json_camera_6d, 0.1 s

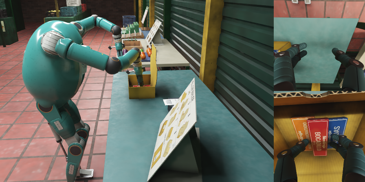R 31 -33 1658, 18 90 39, -6 -39 92, 59, tips 0 -38 146, 12 40 147, -12 36 146. L -117 -233 1888, 15 92 37, -2 -37 93, 68, tips 0 44 146, 12 -42 147, -12 -42 147. Base. Camera 1410, -1 -93 -37
{"right": {"position": [0.031, -0.033, 1.658], "rotation": [-0.982, 0.187, 0.019, -0.056, -0.387, 0.920], "gripper": 0.059, "thumb": [0.000, -0.038, 0.146], "index": [0.012, 0.040, 0.147], "middle": [-0.012, 0.036, 0.146]}, "left": {"position": [-0.117, -0.233, 1.888], "rotation": [-0.989, 0.145, 0.039, -0.018, -0.372, 0.928], "gripper": 0.068, "thumb": [0.000, 0.044, 0.146], "index": [0.012, -0.042, 0.147], "middle": [-0.012, -0.042, 0.147]}, "base": [0.000, 0.000, 0.000]}

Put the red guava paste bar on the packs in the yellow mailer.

{"right": {"position": [0.031, -0.043, 1.654], "rotation": [-0.982, 0.187, 0.019, -0.055, -0.383, 0.922], "gripper": 0.061, "thumb": [0.000, -0.038, 0.146], "index": [0.012, 0.042, 0.147], "middle": [-0.012, 0.037, 0.146]}, "left": {"position": [-0.111, -0.235, 1.883], "rotation": [-0.988, 0.149, -0.029, -0.079, -0.338, 0.938], "gripper": 0.058, "thumb": [0.000, 0.036, 0.146], "index": [0.012, -0.037, 0.147], "middle": [-0.012, -0.035, 0.147]}, "base": [0.000, 0.000, 0.000]}
